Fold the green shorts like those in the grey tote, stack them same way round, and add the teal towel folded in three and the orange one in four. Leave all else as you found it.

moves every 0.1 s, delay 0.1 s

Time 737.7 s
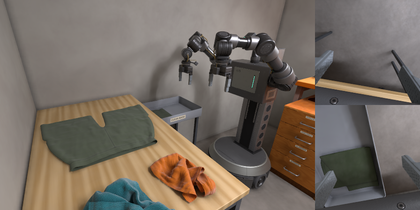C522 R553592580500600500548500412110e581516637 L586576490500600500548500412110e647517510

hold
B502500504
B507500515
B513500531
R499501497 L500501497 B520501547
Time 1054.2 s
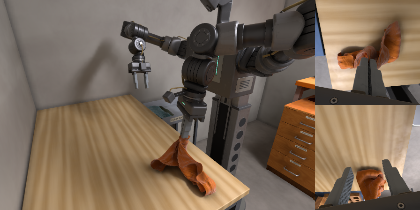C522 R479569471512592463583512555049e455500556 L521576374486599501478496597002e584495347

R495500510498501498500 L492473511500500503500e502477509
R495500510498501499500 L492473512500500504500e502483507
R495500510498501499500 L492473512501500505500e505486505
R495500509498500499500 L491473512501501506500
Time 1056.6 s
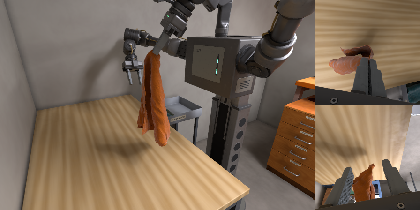C522 R469569489519585450586510550049e461510586 L496515407445583506484482597002e584466366

R498500503499501499500 L489479514501500506500
R499500503499501499500 L490479513500500506500
R499500503499500499500 L490480513500500506500
R499500503499500499500 L489480513501500506500
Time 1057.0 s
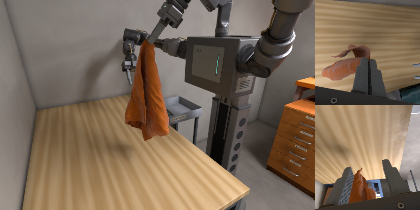C522 R469569490520584449587510549049e462511587 L493508411439579507485481597002e583463369

R499500502499500499500 L488481513501500505500
R499500502498501499500 L488481513501500505500e491496508
L489481514501500506500
R499500501499501499500 L489482514501500506500
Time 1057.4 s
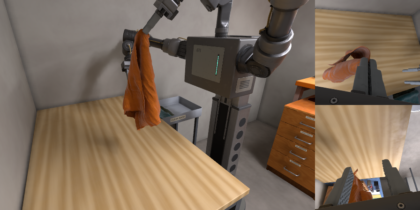C522 R468569491520582447587509548049e463512590 L487499417433574508486478597002e580460373

R500500500499500499500 L490483513500500505500
R500500500499500499500 L493489507500500503500
hold
L500499500
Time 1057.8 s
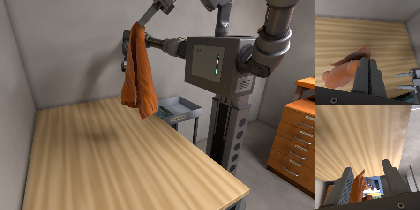C522 R468569492521582446587509548049e463513590 L484494421430571507487477597002e579458376

hold
hold
hold
hold
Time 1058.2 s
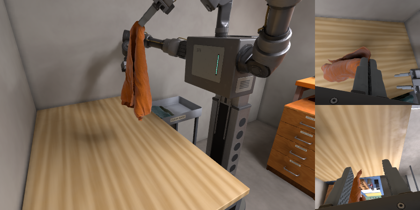C522 R468569491521582446587509548049e463513590 L485494421430571508487477597002e579458376

hold
hold
hold
hold
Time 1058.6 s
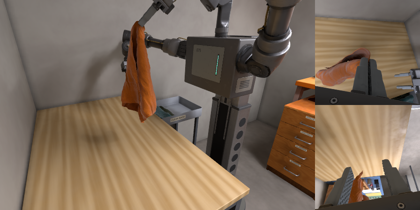C522 R468569491521582446587509548049e463513590 L485494421430571508487477597002e579458376

hold
hold
hold
L500500500
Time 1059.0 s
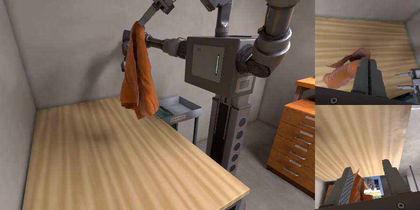C522 R468569491521582446587509548049e463513590 L485494421430571508487477597002e579458376

hold
hold
hold
hold
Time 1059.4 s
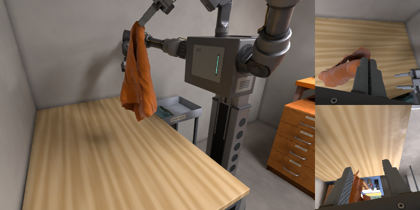C522 R468569491521582446587509548049e463513590 L484494421430571508487477597002e579458376

hold
hold
hold
hold
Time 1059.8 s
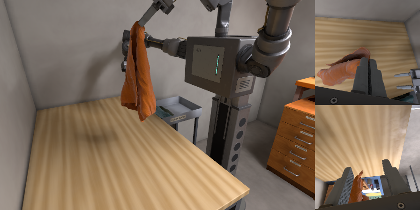C522 R468569491521582446587509548049e463513590 L484494421430571508487477597002e579458376

hold
hold
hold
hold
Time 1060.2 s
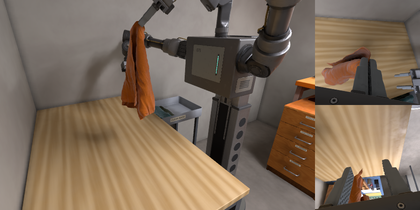C522 R468569491521582446587509548049e463513590 L484494421430571508487477597002e579458376

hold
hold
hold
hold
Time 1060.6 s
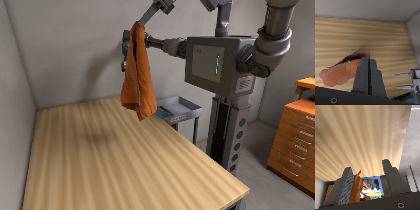C522 R468569491521582446587509548049e463513590 L484494421430571508487477597002e579458376

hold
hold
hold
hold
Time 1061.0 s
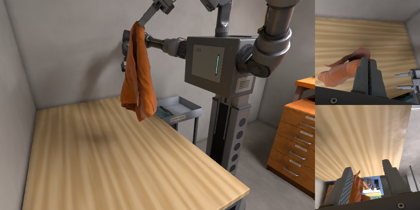C522 R468569491521582446587509548049e463513590 L484494421430571508487477597002e579458376

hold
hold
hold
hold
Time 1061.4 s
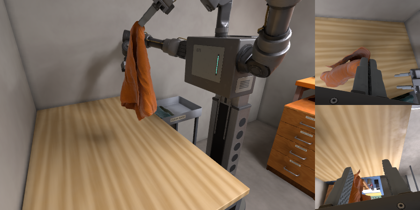C522 R468569491521582446587509548049e463513590 L484494421430571508487477597002e579458376

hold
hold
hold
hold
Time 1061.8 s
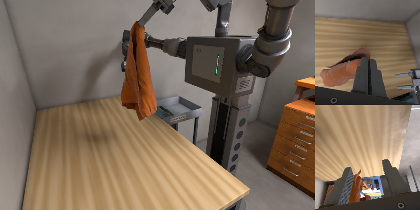C522 R468569491521582446587509548049e463513590 L484494421430571508487477597002e579458376

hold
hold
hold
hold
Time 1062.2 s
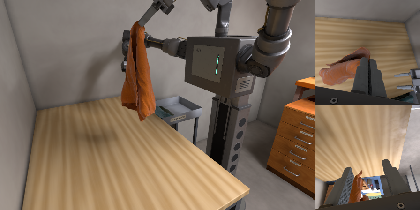C522 R468569491521582446587509548049e463513590 L484494421430571508487477597002e579458376

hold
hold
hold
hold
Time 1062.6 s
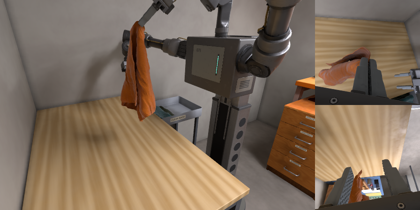C522 R468569491521582446587509548049e463513590 L484494421430571508487477597002e579458376

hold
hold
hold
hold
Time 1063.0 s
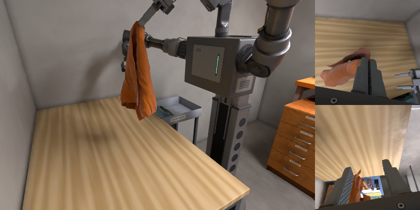C522 R468569491521582446587509548049e463513590 L484494421430571508487477597002e579458376

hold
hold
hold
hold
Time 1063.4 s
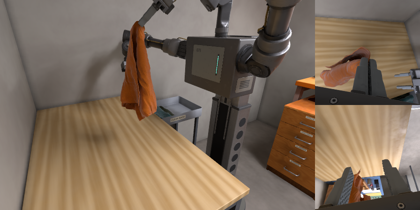C522 R468569491521582446587509548049e463513590 L484494421430571508487477597002e579458376

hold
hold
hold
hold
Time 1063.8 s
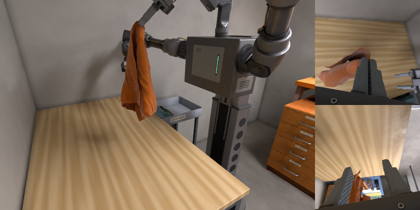C522 R468569491521582446587509548049e463513590 L484494421430571508487477597002e579458376

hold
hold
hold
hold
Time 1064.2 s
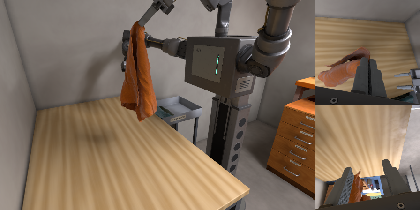C522 R468569491521582446587509548049e463513590 L484494421430571508487477597002e579458376

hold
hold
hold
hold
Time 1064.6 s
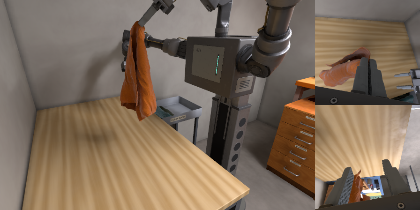C522 R468569491521582446587509548049e463513590 L484494421430571508487477597002e579458376

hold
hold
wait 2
R501499498499500499500
R505495489496500497500
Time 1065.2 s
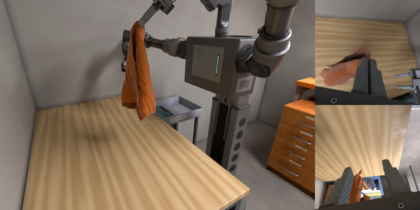C522 R468569491521582446587509548049e463513590 L484494421430571508487477597002e579458376

R510492478493501494500
R512490471491501492500
R512490470490501492500
R512491470489501492500
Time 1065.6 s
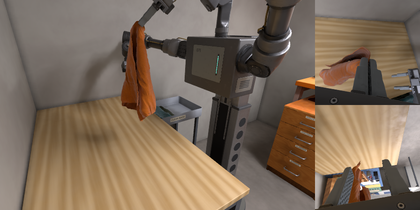C522 R472566483527574439588506547049e461516587 L485494421430571508487477597002e579458376

R512492471489501492497
R511493472490501492500e494510492
R510494472490501493500
R510496472491501494500
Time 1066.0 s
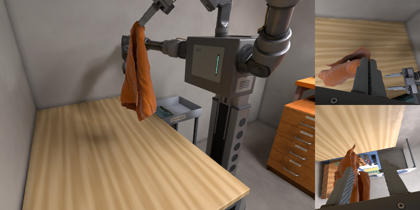C522 R476563471533561429589503545046e458520583 L484494421430571508487477597002e579458376

R509498472491501495500
R508498472492501495500
R508498473492501495500
R508498473492501495500
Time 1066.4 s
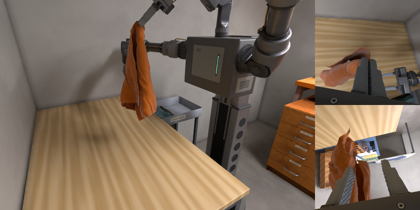C522 R479562460537550422590502543046e456526577 L484494421430571508487477597002e579458376

R508499473492502496500
R507499473493501496500e495513481
R507499474493501496500e495513480
R506500474492501495500e496516480
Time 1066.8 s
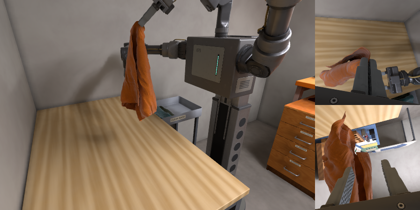C522 R482561449538540417591501542046e453532569 L484494421430571508487477597002e579458376

R505501476493501496500e497515482
R503501484495501497500
hold
hold
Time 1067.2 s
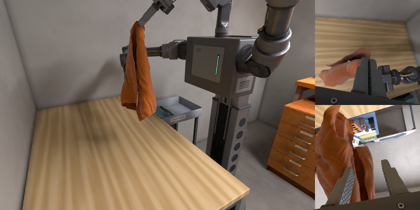C522 R484562441539531413591500541046e452536564 L484495421430571508487477597002e579458376

hold
hold
hold
hold
hold
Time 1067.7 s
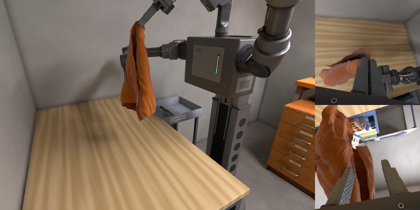C522 R484562441539531413591500541046e453536564 L484494421430571508487477597002e579458376

hold
hold
hold
hold
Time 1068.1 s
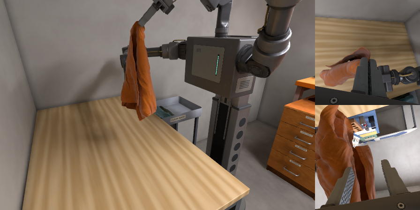C522 R484562441539531413591500541046e453536564 L484494421430571508487477597002e579458376

hold
hold
R504500495499502500500
R508500490498503499500
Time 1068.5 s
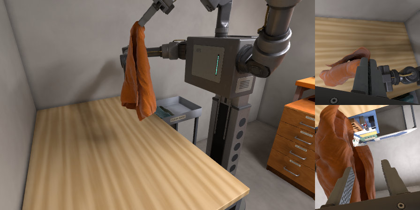C522 R484562440538530413592500540046e452537564 L484494421430571508487477597002e579458376

R510500488497504499500
R509500488497504499500
R508499487497505499500
R507499487497504499500
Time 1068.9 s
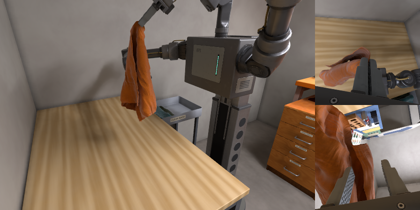C522 R488562435533526409594500535046e452540560 L484494421430571508487477597002e579458376

R507500487
R506501487499501500500
R505501487
R505501487
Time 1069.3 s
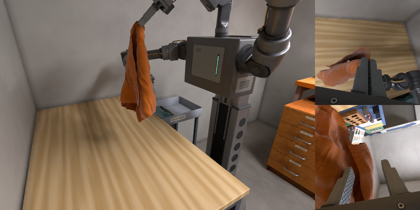C522 R490562430531524408595500532046e452543554 L484494421430571508487477597002e579458376

R504501488
R504501488
R503501489499499500500
R503502490497498499500
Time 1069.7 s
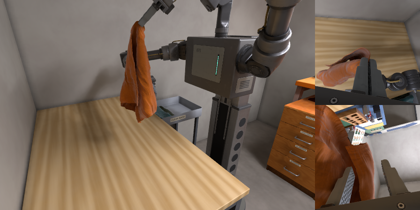C522 R492562425532524408594500533046e452544549 L484494421430571508487477597002e579458376

R501503491497498499500e501507493
R501504492497498499500e501507494
R502504492497498499500e501507494
R502506493497498498500
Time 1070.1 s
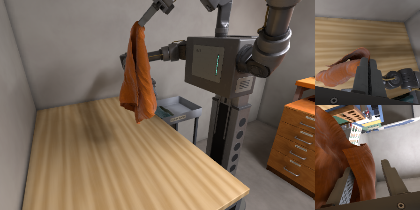C522 R492564421535520408593500536046e452547546 L484494421430571508487477597002e579458376

R502505494498498499500
R502506494
R502506495
R502507496
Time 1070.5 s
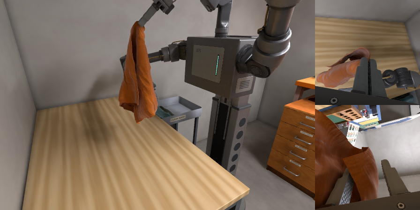C522 R493566419537518409593500537046e453550544 L484494421430571508487477597002e579458376

R501506496
R502506497
R501504498
hold
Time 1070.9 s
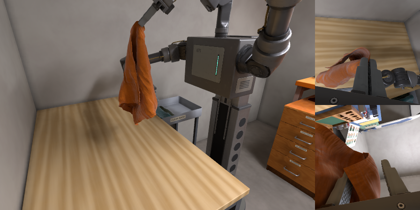C522 R493569418537518409593500537046e453551542 L484494421430571508487477597002e579458376

hold
hold
hold
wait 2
R500501498499500500496
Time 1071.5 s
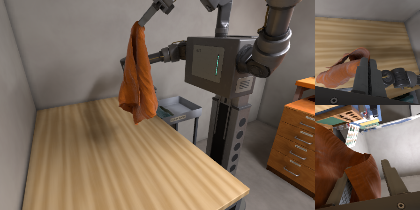C522 R493569418537518409593500537046e453551542 L484494421430571508487477597002e579458376

R501502496499500500493
R501503495
R500502496500500500493
R498502497
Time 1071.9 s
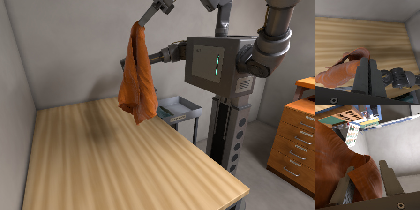C522 R493570416537517409593501537032e454553541 L484494421430571508487477597002e579458376

R498501498500500500494
R498501499
R498500499500500500493
R497500498
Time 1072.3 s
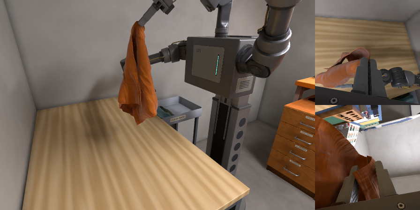C522 R493570415537517409593500537019e454553540 L484494421430571508487477597002e579458376

R497500498500500500494
R498500498
R498500498500500500495
R498500498
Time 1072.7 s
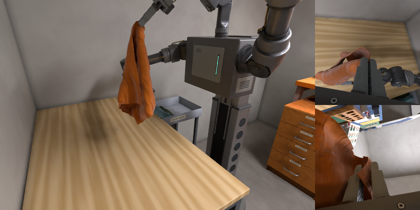C522 R492570415537517409593500537007e454553540 L484494421430571508487477597002e579458376

R497500499500500500495
R497500499
R497500498
hold
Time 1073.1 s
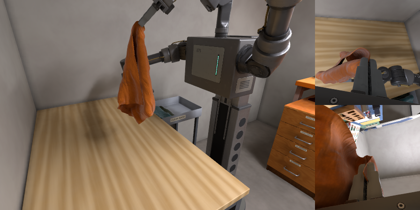C522 R490570414537517409593500537002e454553539 L484494421430571508487477597002e579458376

hold
hold
hold
hold
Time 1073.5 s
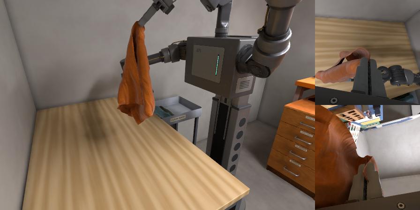C522 R490570414537517409593500537002e454553539 L484494421430571508487477597002e579458376

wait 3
R497500506502500501500 L503500498504498498500
R494499511505499502500 L505501495507495496500
R492499514507499502500 L506501493509494495500
R493499515507498503500e495478510 L506501494509494495500
R493499515507498503500 L506501494510494495500
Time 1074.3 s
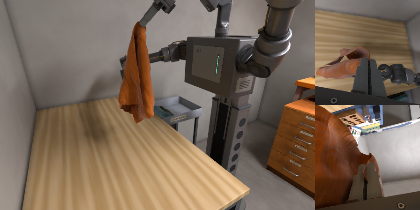C522 R488570418537524410592500538002e452547543 L486495419433574510480469593002e580460374

R493498515506498503500 L506502494510493495500
R493498515507498503500 L506502494509493495500
R493498515507498503500 L506502495509493495500
R492497515507499503500 L506502496509494495500
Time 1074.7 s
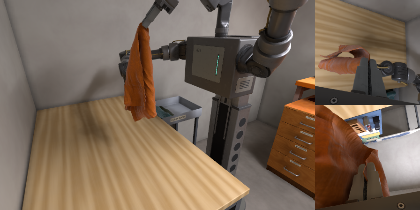C522 R485569424538534414591500541002e451539547 L489496416437577514469459586002e580461372

R493497515506499503500 L506502495509494495500
R493497515507499503500 L506503495509492494500
R493498516508499503500 L506503495509491494500
R493497517508499504500 L506504495509491494500
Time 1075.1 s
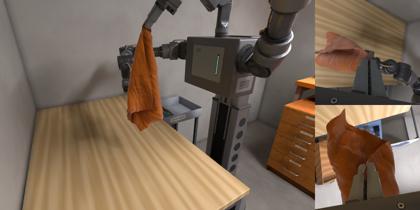C522 R482568430538543418591500542002e451532550 L491497414442579518458452577002e581463370

R494496517509498504500 L506505495508491494500
R493496517509499504500e500476506 L507506495508491494500
R493495517509499504500e501476505 L507507495508490494500
R494495518508499505500e502477506 L507508495509490494500
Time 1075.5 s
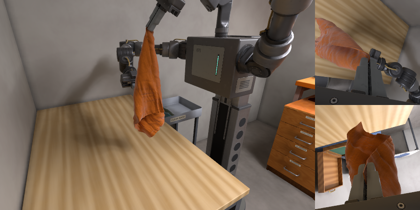C522 R479567437536554424590499543002e451524553 L493499412446582520445448565002e581464368

R495495518508498505500e502478506 L506509496509491493500e505503497
R494495519508499504500 L506509496509491494500e508499498
R494494518509499504500 L505508497508491494500e506500497
R495494518509499504500 L505510499508491494500
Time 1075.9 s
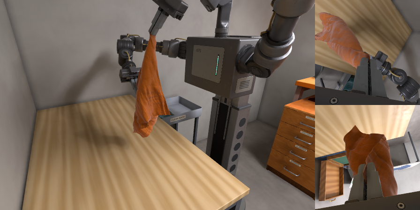C522 R477565444534564431590500544002e452515555 L496502411450584523432446550002e583465367

R495494518509499504500 L505510500508490494500
R494494518508499504500 L505511500508490493500
R494494518508499505500 L504512500507490493500
R495493519509499505500 L504513501507490492500
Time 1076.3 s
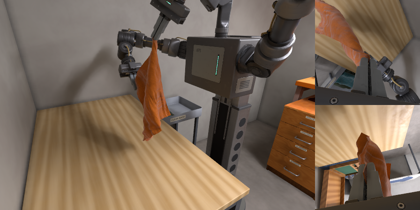C522 R475562452531574440589500545002e453508557 L498507410455585526422448535002e582468365

R496493519509499505500 L505515502506489492500
R496493519509499504500 L506516502506489492500
R496494519509499504500 L506517502506489493500
R495493519509499505500 L505517502506489493500
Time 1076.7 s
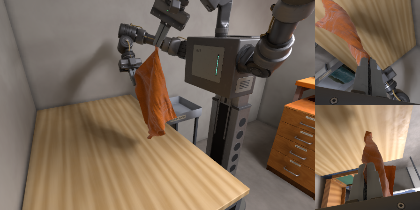C522 R473560459526582449589500546002e455501558 L500513411460588527413455518002e580471363

R496493519509498505500 L505518502506490492500
R497493518509499505500 L505518502506490492500
R497493517509499504500 L505518502506490492500
R497493515508499504500e508480496 L505517503506489493500
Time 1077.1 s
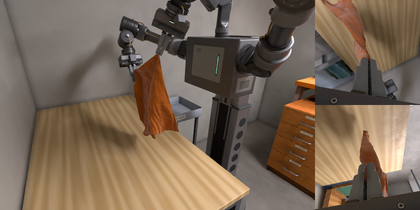C522 R472557467521589460588500547002e458494557 L501520412465589529407463501002e578475361

R498493514508499504500 L505516503506489493500
R499493513508499505500 L505516502505490493500e499506496
R499493512507500504500 L505516502504492494500
R499493512506500504500 L504515503503493494500
